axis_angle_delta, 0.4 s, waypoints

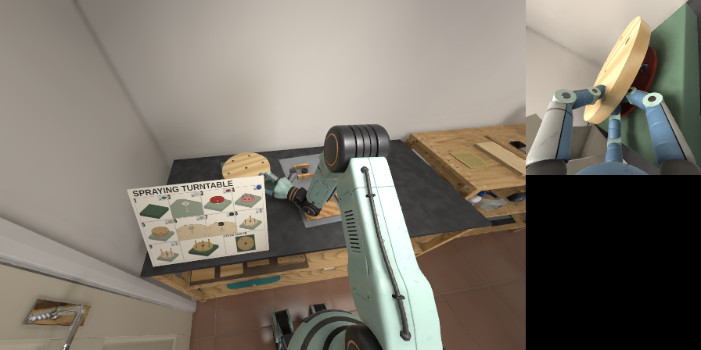R 567 130 89, 70 71 -8, -4 -8 -100, 8, tips 0 -18 144, 6 6 141, -6 6 141. Base. Camera 51 199 692, 66 -10 -74, -14 -99 0

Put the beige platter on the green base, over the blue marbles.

position: -0.1 0.0 -1.3; rotation: 0.70 -0.72 -0.05 0.7; gripper: 1.6; thumb: 0.0 3.3 -2.4; index: -0.8 -2.4 -1.2; middle: 0.7 -2.3 -1.1
